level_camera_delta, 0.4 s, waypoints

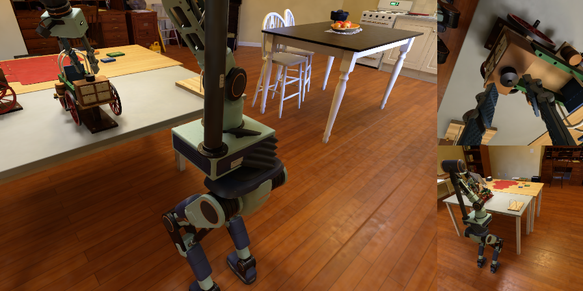R -437 268 891, 3 94 35, -100 0 8, 45. Base. Camera 1320, 2 54 84, 100 -3 0

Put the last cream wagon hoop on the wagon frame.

R533484631494486496500
